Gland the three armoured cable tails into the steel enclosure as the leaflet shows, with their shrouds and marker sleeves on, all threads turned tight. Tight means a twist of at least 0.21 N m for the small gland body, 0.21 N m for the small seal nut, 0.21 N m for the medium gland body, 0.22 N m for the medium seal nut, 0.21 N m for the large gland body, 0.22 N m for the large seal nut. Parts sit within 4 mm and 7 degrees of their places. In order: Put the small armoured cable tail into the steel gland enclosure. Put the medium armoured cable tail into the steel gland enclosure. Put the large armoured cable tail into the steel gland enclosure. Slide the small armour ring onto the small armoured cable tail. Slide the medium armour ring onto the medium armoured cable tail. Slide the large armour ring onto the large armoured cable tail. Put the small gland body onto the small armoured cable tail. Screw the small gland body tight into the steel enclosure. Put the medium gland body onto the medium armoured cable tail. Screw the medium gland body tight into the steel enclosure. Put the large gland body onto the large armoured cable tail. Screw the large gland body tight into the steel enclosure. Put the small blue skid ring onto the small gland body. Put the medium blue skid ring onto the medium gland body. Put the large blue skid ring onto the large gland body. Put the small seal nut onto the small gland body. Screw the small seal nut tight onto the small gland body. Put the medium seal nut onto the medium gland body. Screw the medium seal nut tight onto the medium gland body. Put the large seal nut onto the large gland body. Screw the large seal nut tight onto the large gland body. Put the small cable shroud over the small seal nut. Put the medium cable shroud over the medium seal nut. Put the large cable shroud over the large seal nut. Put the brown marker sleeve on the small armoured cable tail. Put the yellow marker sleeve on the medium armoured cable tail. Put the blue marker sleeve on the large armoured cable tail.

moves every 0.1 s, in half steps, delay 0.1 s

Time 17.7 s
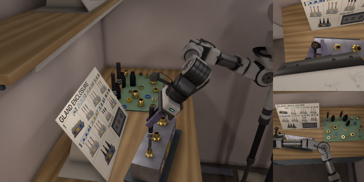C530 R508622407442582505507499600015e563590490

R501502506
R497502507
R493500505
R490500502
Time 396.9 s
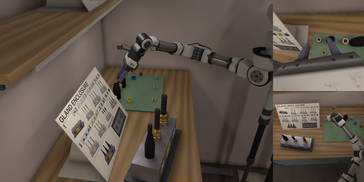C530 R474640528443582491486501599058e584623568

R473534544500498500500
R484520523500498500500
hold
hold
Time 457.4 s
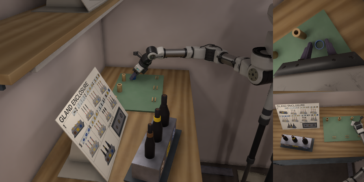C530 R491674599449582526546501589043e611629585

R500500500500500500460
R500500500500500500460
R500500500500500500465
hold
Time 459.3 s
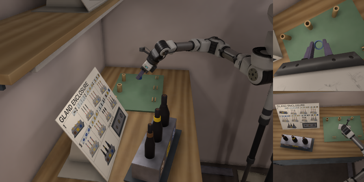C530 R502651555445581519534500594029e612617585

R521456407498492500500
R519456407498492500500
R519456407500492500500
R521456405500492500500
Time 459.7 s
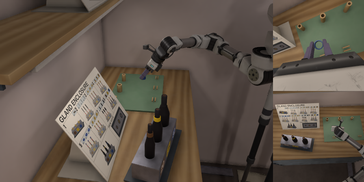C530 R506642535444582515528501596029e607610582

R521454405500492500500
R519454407500492498500
R519454407500490498500
R519454407500492500500
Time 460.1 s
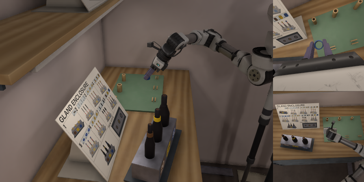C530 R511632515444582513522500598029e599602576

R519454407500492500500
R521456405500492500500e457470453
R521460405500492500500
R521466403500492500500
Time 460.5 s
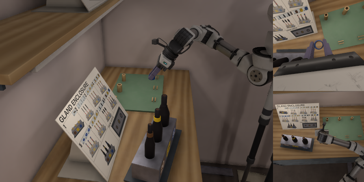C530 R516622495443582509516500599029e590595567

R522476400500492500500
R522486398498492500500
R522498398
R520506401500496500500
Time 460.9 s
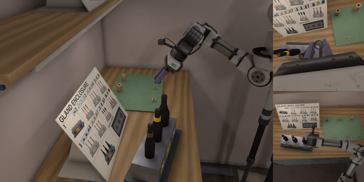C530 R521617473443582506510500599029e581588553

R517512416500496500500
R513512439
R508508468
R502504489
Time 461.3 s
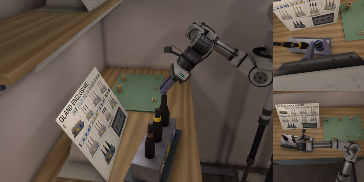C530 R525619455443582505508500600029e574585540

hold
hold
R500500500
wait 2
R502504502
R503508504
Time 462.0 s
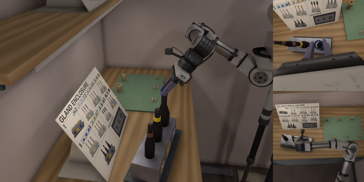C530 R525619454443582504508501600029e573585539

R500514502
R500520500
R502530500
R500536502
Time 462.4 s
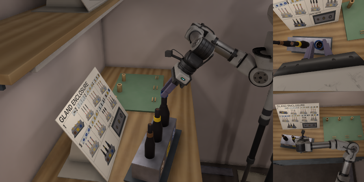C530 R525622454443582504508501600029e573586540

R500540502
R500542500
R500534498
R500520498
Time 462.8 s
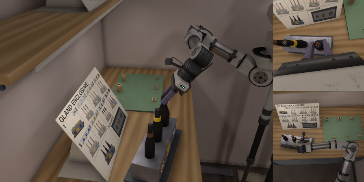C530 R525631455443582504508501600029e572589541

R500508500
hold
R500502500
hold
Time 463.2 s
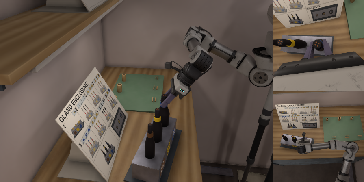C530 R525633454443582504508501600029e572590541

R500502500500500500514
hold
hold
R500500500
hold
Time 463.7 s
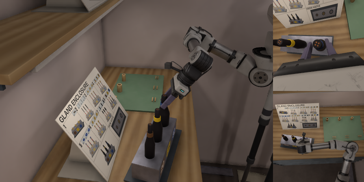C530 R525633454443582504508501600043e572590541

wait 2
R518492499
R538480497e504490501
R554464496e506484501
R562452495500500500540
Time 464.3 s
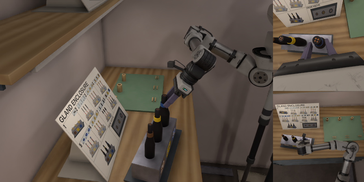C530 R529631454443582504508501600043e572589541

R566446494500500500540
R562446495500500500540
R552454495502500498540
R536466495
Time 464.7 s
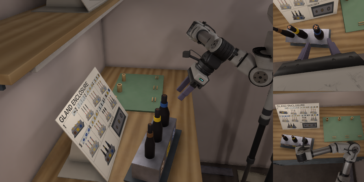C530 R543621453442581504508501600064e575583540

R518482499
R506496499500500500500
hold
R500500500
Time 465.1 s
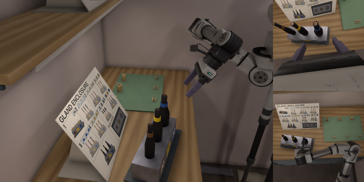C530 R548616453443582504508500600090e576580539

hold
hold
hold
hold
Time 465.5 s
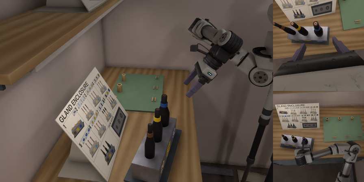C530 R548616453443582505508500600090e576580539

hold
hold
hold
